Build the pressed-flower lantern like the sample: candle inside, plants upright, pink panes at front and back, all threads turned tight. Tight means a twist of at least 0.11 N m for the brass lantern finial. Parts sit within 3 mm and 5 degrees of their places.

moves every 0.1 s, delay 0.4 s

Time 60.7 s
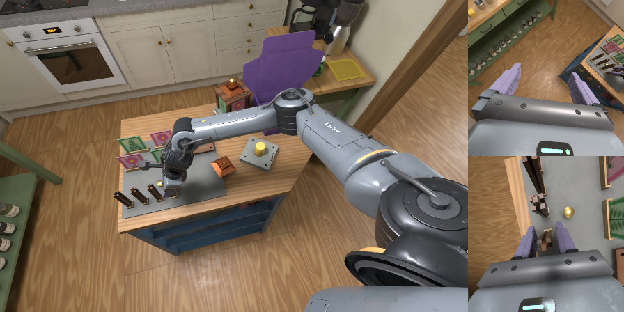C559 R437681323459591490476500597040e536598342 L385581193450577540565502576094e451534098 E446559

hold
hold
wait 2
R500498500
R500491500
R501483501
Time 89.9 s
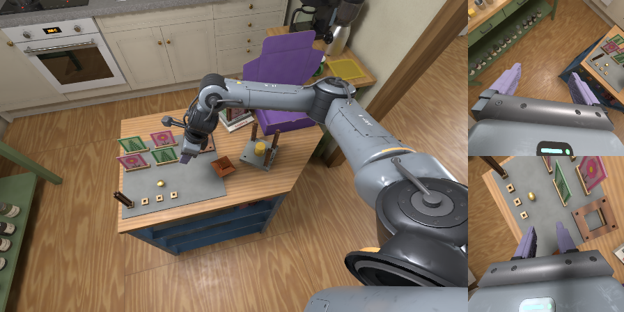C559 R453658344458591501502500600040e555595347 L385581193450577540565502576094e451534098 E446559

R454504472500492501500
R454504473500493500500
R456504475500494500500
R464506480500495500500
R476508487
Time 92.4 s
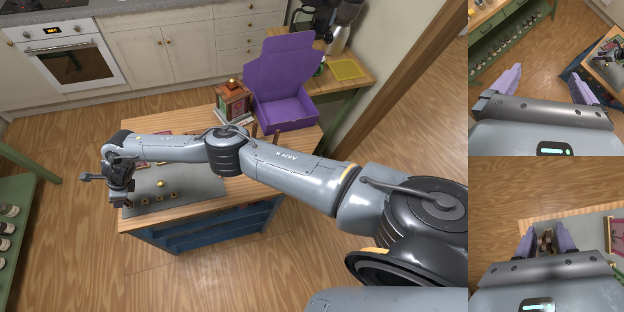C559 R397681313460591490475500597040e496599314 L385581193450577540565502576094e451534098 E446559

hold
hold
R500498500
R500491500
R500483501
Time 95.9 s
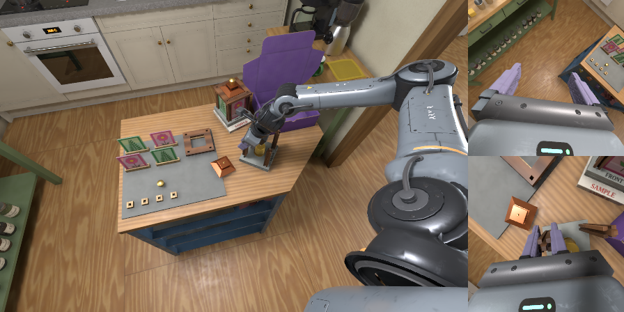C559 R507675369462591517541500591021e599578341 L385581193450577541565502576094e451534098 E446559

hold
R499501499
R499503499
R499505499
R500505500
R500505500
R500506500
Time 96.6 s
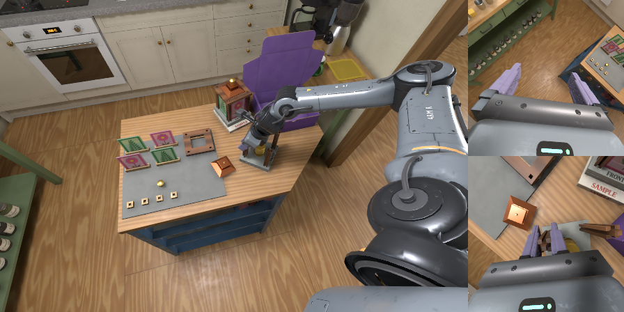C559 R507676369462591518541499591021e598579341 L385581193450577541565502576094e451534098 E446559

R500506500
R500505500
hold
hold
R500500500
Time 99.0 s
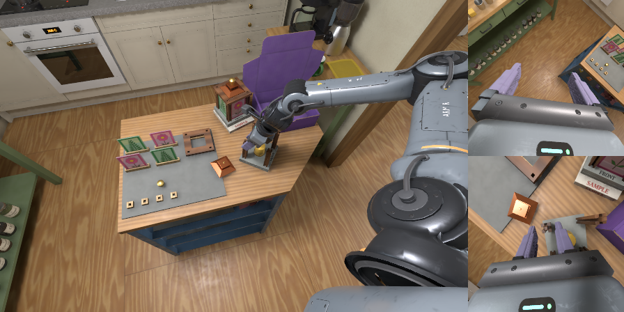C559 R511668366462591518541499591036e603572339 L385581193450577541565502576094e451534098 E446559

R449498498500487502500
R448501498500488502500
R448502499500488502500
R448502499501487502500
R449503498501487502500
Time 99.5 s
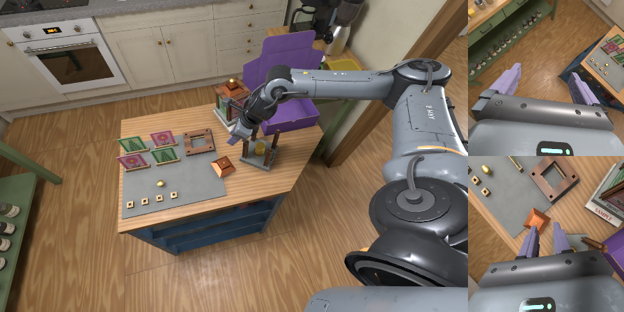C559 R493659365458590511525500597030e596579343 L385581193450577540565502576094e451534098 E446559

R449503498500488501500
R449503499500488501500
R448502499500488502500
R451504498500488502500
R454506498500489502500
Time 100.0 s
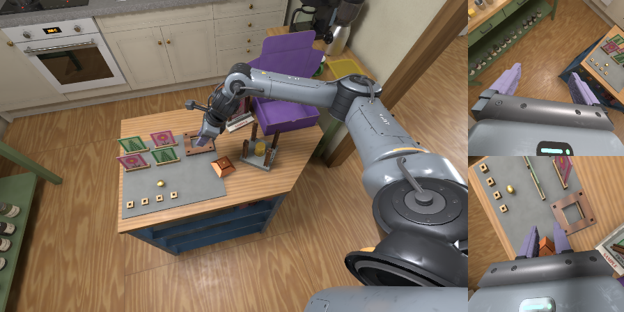C559 R465660364453589500500500600030e571592347 L385581193450577540565502576094e451534098 E446559

R462507498500492501500
R475508499501496501500
R487507500
R496505500500500500500
R498501500
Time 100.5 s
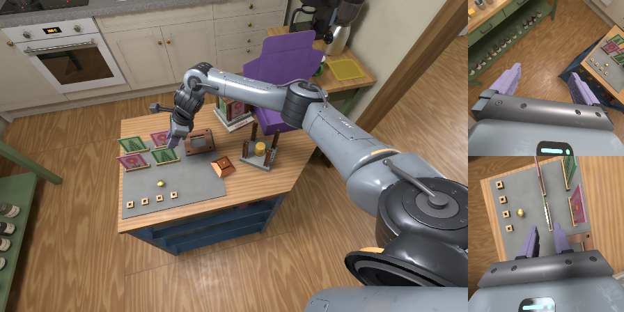C559 R437663362452587489478501598030e541595345 L385581193450577540565502576094e451534098 E446559

hold
hold
R497506500
R493513499
R490518497
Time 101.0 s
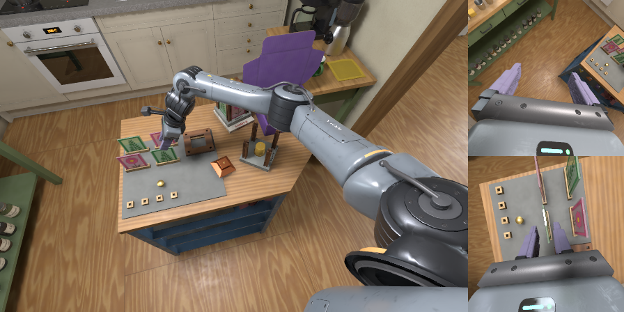C559 R432665362452587488476500597030e532595342 L385581193450577540565502576094e451534098 E446559

R489520497
R490520498
R491518498
R492514498
R494510498
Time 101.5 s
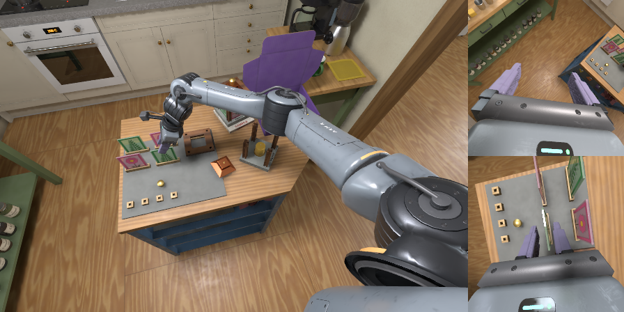C559 R429671361452587488476500597030e529597340 L385581193450577541565502576094e451534098 E446559

R497506500
R499502500
R500500500
R500500500500500500470
hold
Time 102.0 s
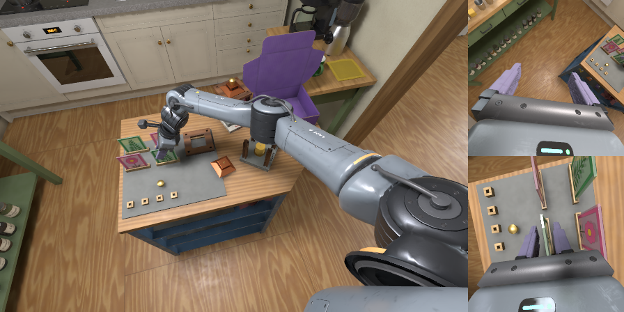C559 R425679360452587488476500597030e521599335 L385581193450577540565502576094e451534098 E446559

hold
hold
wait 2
R500498500
R500491500
R501483501
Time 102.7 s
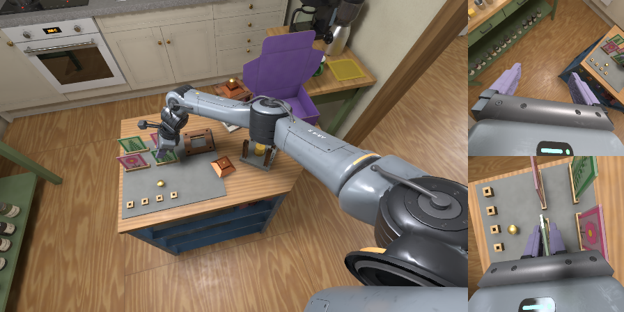C559 R424680360452587488476500597011e521599335 L385581193450577541565502576094e451534098 E446559

R505478502500501500500
R511476502
R523477506500504500500
R535478509500507500500
R543480510499508500500
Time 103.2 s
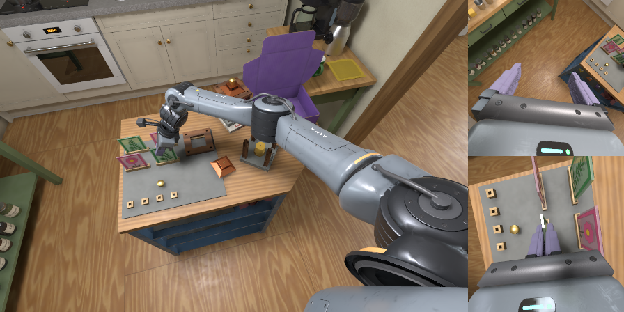C559 R424676360452587488476500597007e522598336 L385581193450577541565502576094e451534098 E446559

R544480511499508500500
R545481511500508500500
R546482511500508500500
R547483511499509500500
R547483512499509500500
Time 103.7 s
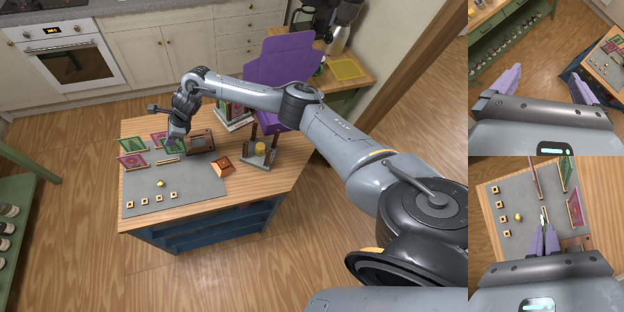C559 R439663364451587493486500599007e542596345 L385581193450577541565502576094e451534098 E446559

R547483512500509499500
R547484512500509499500
R547485512500509500500
R548486512500509500500
R548487512499509500500
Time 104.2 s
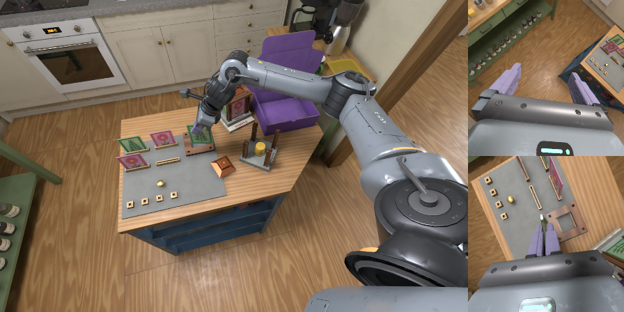C559 R465653371450587501503500600007e570590348 L385581193450577541565502576094e451534098 E446559

R548488512499509500500
R549488512500509500500
R549489512500509500500
R548492512500509500500
R547496511500508500500
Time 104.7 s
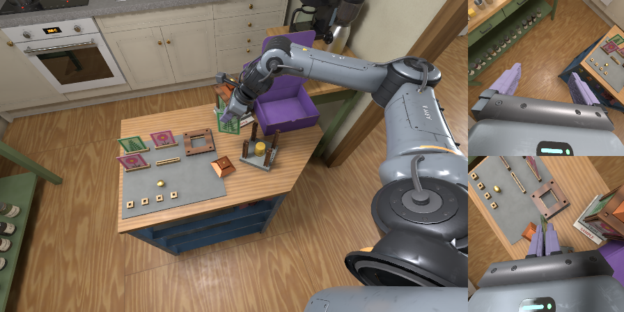C559 R489645377452587509519500598007e594578344 L385581193450577541565502576094e451534098 E446559

R539501509500507500500e520478482
R529505507500505500500e512488488
R515508504
R506509502500501500500
R501506500
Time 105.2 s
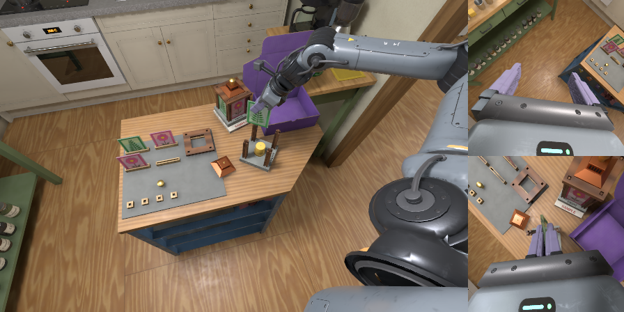C559 R519640384454587518537500593007e611559333 L385581193450577541565502576094e451534098 E446559

R500502500
hold
hold
hold
R499501500
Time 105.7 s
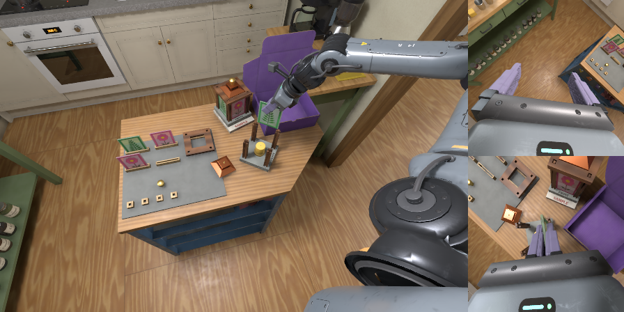C559 R527643386455587520541500591007e614556330 L385581193450577541565502576094e451534098 E446559

R499503500
R500505500
R500505500
R500505500
R500506500
R500506500
R500505500
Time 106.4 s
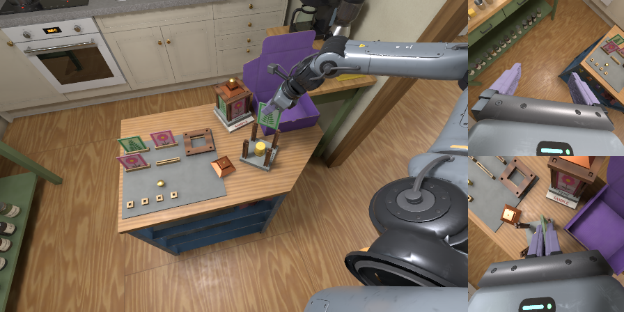C559 R527645386455587520541500591007e614557330 L385581193450577541565502576094e451534098 E446559

R500505500
R500506500
hold
hold
hold
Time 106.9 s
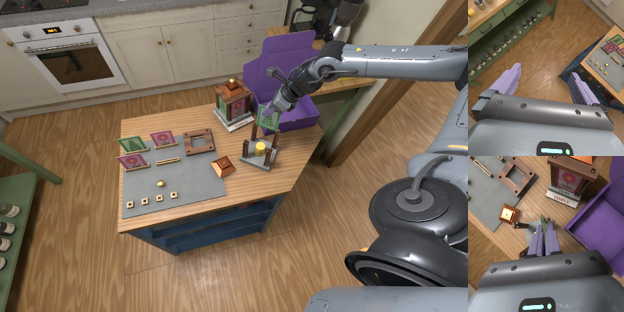C559 R527648386455587520541500591007e613557331 L385581193450577541565502576094e451534098 E446559

hold
R500509500
R500519500
R500526500
R501528500
R500528499501500500500
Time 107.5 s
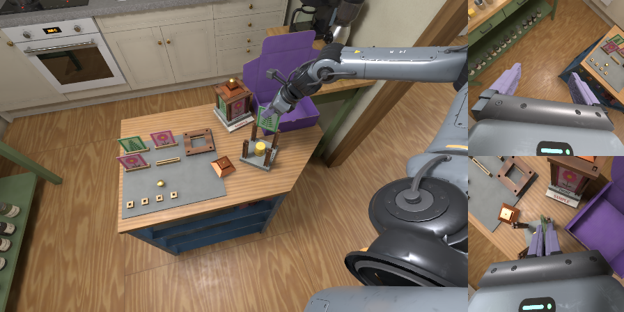C559 R527650386455587520541500591007e613558331 L385581193450577541565502576094e451534098 E446559

R500527499
R500526500
R501523500
R500517500
R500511500
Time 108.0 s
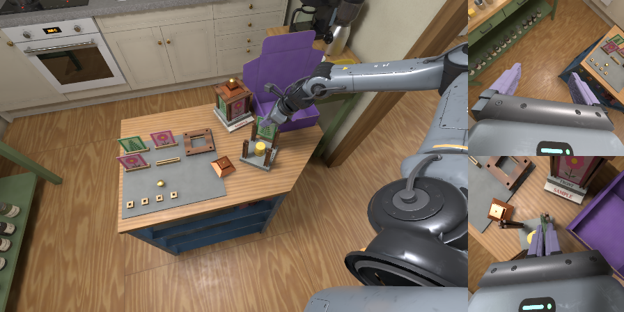C559 R527664386455587520541500591007e610563334 L385581193450577541565502576094e451534098 E446559

R500508500
R501506500
R500503500
hold
hold
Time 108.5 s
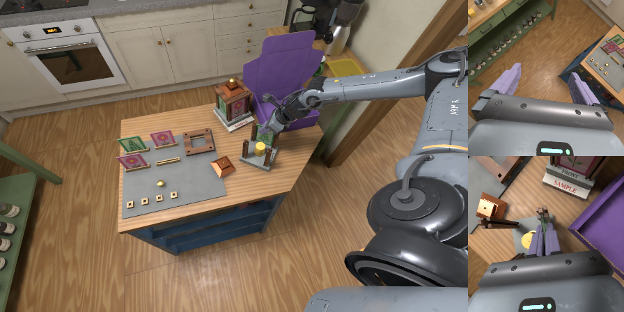C559 R527674386455587521541500591007e607568337 L385581193450577540565502576094e451534098 E446559

R500501500500500500519
hold
hold
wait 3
R501496499
R505489498
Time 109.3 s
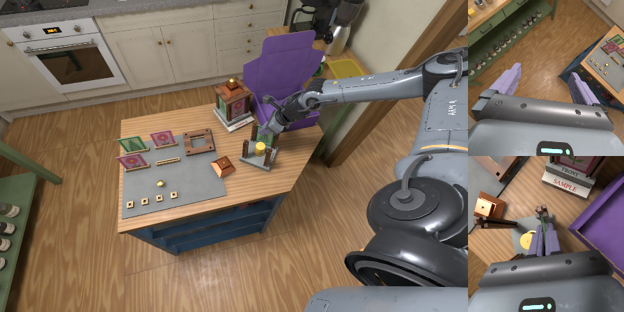C559 R527676386455587521541500591008e607569337 L385581193450577541565502576094e451534098 E446559

R510481496
R514473494
R513469494
R507469497
R502474499e509490491
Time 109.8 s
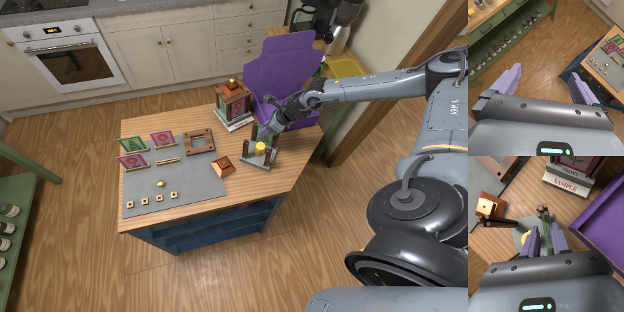C559 R528674385455587521541500591026e608567336 L385581193450577541565502576094e451534098 E446559

R499480500
R498487500
hold
R500499501
hold
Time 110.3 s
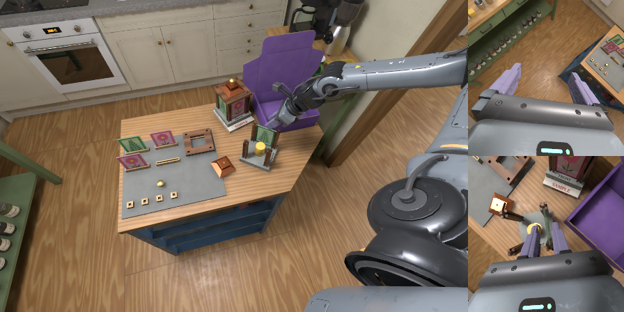C559 R533658383455587521541499591026e614556330 L385581193450577541565502576094e451534098 E446559

hold
B502502501
B508508504
B515516507
B522525511
B529533515
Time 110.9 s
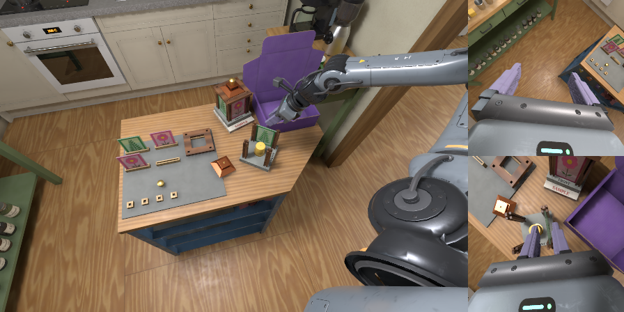C559 R532655384455587521541500591026e615556330 L385581193450577541565502576094e451534098 E446559

B535539517
B539544519
B542546521
B543546522
B543545521
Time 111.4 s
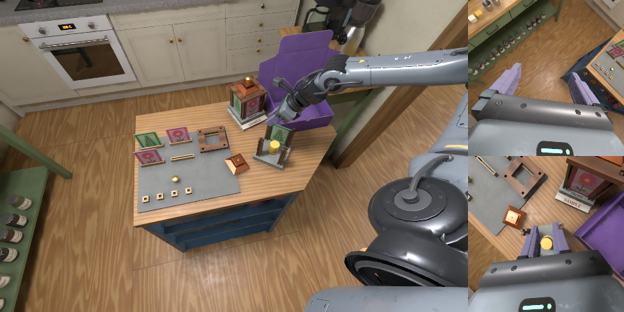C559 R530654380455587521541500591026e612555326 L382580190450577541565502576094e447533095 E446559

B542543520
B539540518
B534535516
B527529513
B520521510
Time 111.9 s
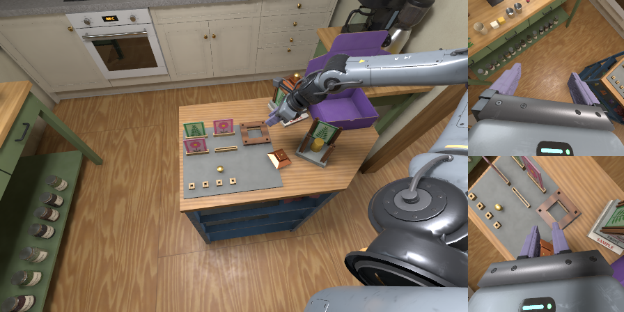C559 R531653380455587521541500591026e614554326 L383579190450577541565502576094e449533094 E446559

B513513507
hold
hold
hold
hold
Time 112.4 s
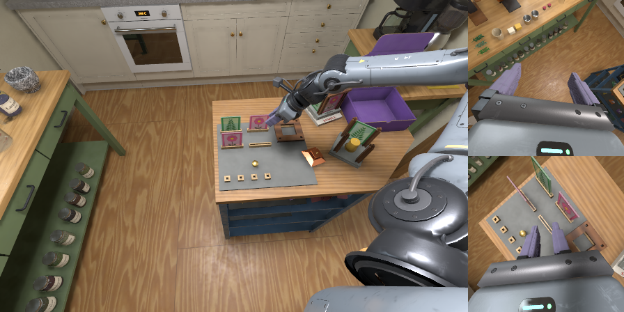C560 R533657382455587521542500591026e615557327 L384582193450577541565502576094e449536097 E446559

hold
hold
R494502504500499500500
R487504510500497500504
R479506515500493500500
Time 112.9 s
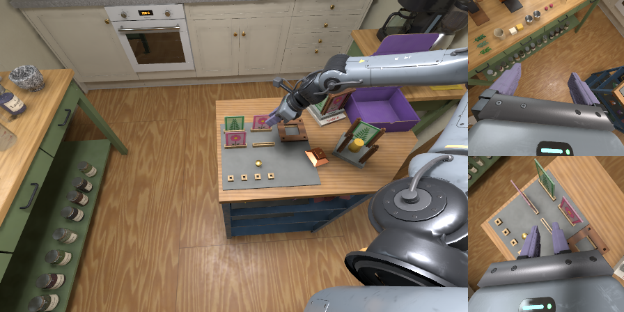C558 R536654383455587521542500591026e618555329 L387580194450577541565502576094e452534098 E446559

R474506519500489501500
R471506520500485501500
R471506521500484500500
R472507521500484500500
R473508519500484501500
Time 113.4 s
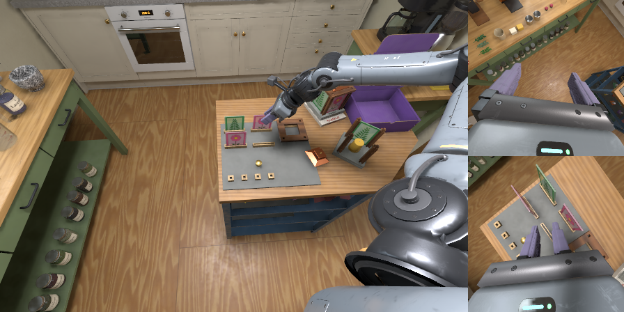C558 R530656387454587519537500593026e614560333 L387580194450577541565502576094e452534098 E446559

R473509517500485501500
R475510515500487501500
R481511510501491500500
R489510505
R496507502
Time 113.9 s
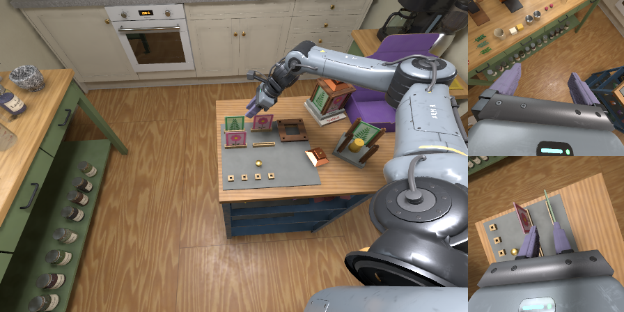C558 R515660399449586503507500600030e598579342 L387580194450577541565502576094e452534098 E446559

R499502501500500500500
hold
hold
hold
hold
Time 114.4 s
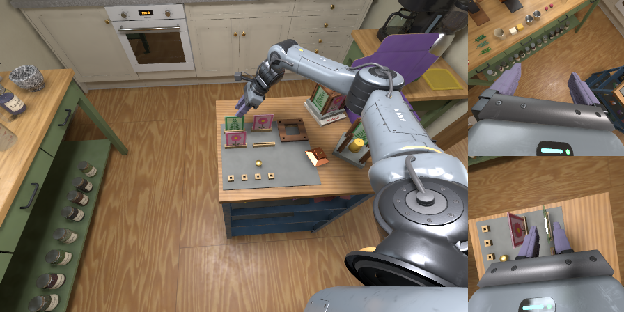C558 R506665403449586497494500600030e582586346 L387580194450577541565502576094e452534098 E446559

hold
R501500500
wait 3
R497506500
R493512500
R489518499
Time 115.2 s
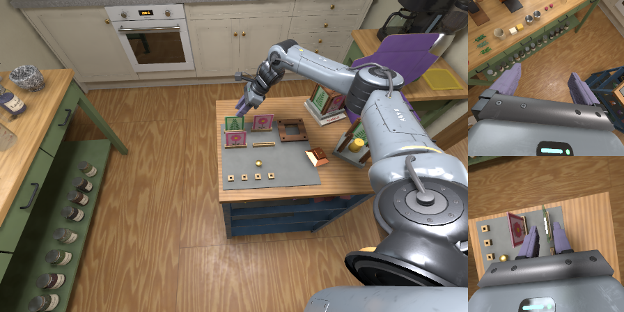C558 R506665403449586497494500600030e582586346 L387580194450577541565502576094e452534098 E446559

R488520499
R488519499
R489517499
R491514499
R494511500
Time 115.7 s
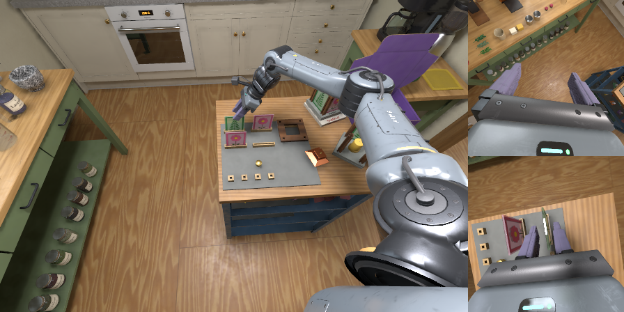C558 R503670403449586496493500600030e579589346 L387580194450577541565502576094e452534098 E446559

R497506501
hold
hold
R501500500500500500470
hold
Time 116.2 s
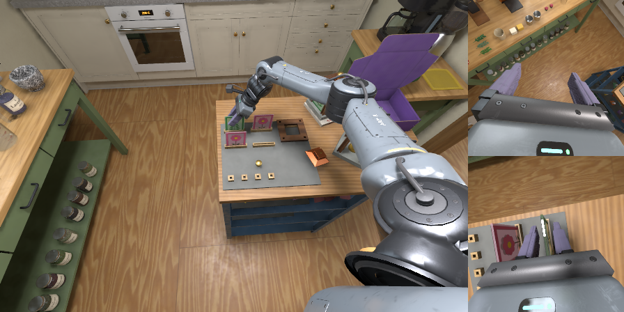C558 R498679403449586496494500600030e572593346 L387580194450577541565502576094e452534098 E446559

hold
hold
hold
hold
R500498499
R500491500
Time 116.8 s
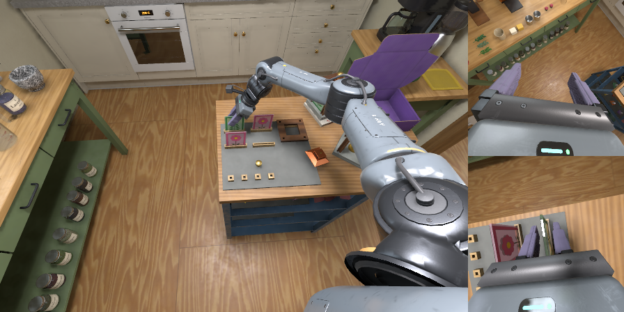C558 R498679403449586497494500600022e572594346 L387580194450577541565502576094e452534098 E446559

R500481500
R501467500
R505456499
R512453497500502500500
R520454495500503500500
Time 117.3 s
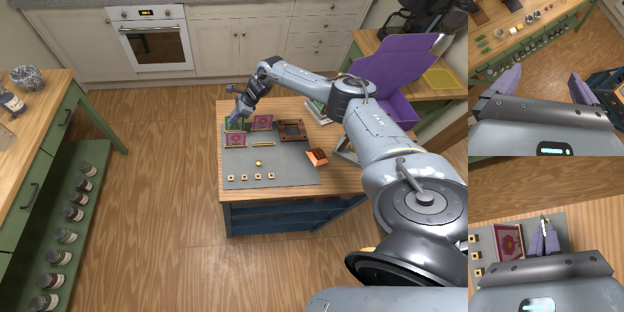C558 R498677403449586497494500600007e573593346 L387580194450577541565502576094e452534098 E446559

R531461492499504500500
R538467491499506501500
R544476488500507500500
R548483487500507500500
R549489487499507501500
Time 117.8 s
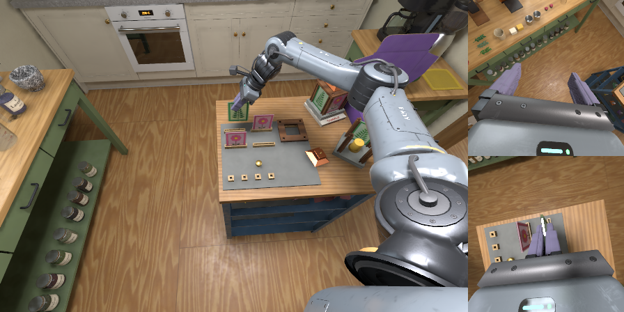C558 R503655401449586499496499600007e585583346 L387580194450577541565502576094e452534098 E446559

R550493487499508500500e536463473
R551495487500508500500e533467470
R551496488500508500500
R552498487500508500500
R551499487500508500500
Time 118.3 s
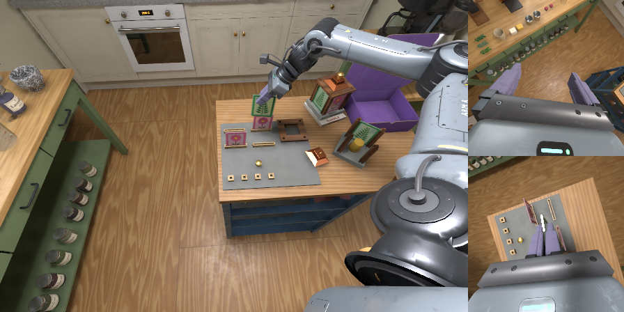C558 R528642395449586505510500600007e610564336 L387580194450577541565502576094e452534098 E446559

R551499487500508500500
R551499487500508500500e518485469
R552500487500508500500e517489469
R551500487500507500500
R551499487500507500500
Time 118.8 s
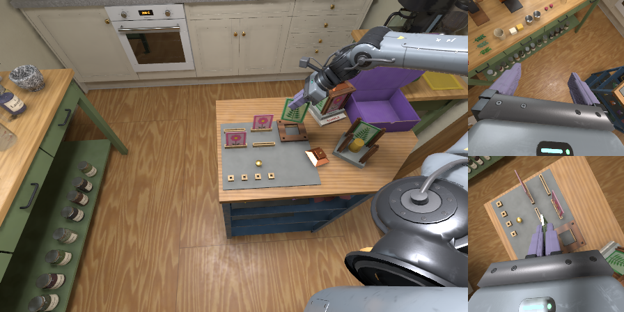C558 R553640388450586512524500597007e626548318 L387580194450577541565502576094e452534098 E446559

R552499487500508500500
R552499487500508500500
R552499488500508500500e509496474
R551499488500508500500e508498475
R548499487499508500500e506498479
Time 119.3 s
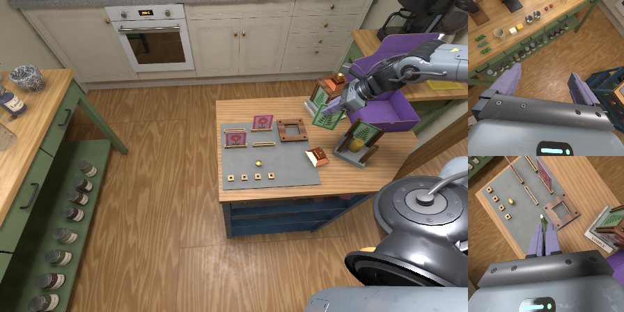C558 R585640380453586520539500592007e634540301 L387580194450577541565502576094e452534098 E446559

R541501489499507499500
R532504492500504499500
R517508496500502500500
R506509499
R501506500
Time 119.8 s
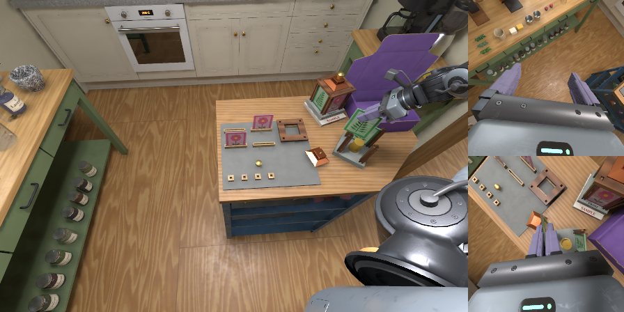C558 R613639373456586527553500585007e639538287 L387580194450577541565502576094e452534098 E446559

hold
R500500500
hold
hold
hold
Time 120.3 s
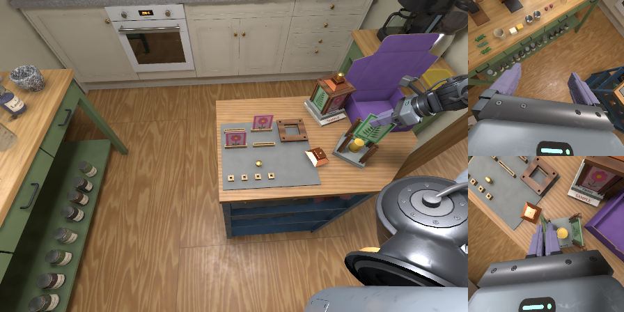C558 R622643371458586529557500582007e640539286 L387580194450577541565502576094e452534098 E446559

R500501500
R500502499
R500503499
R500504500
R500505500
R500506500
R500506500
R500505500
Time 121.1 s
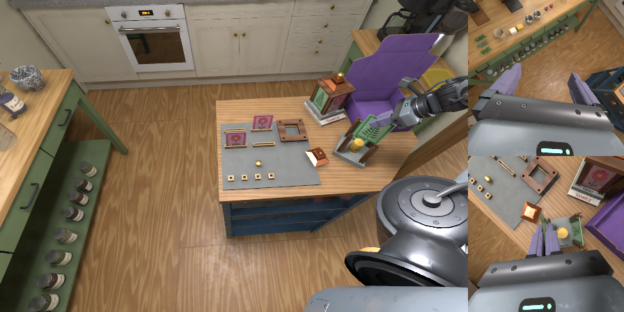C558 R622644371458586529557500582007e640540286 L387580194450577541565502576094e452534098 E446559

R500505500
R500505500
R500504500
hold
hold
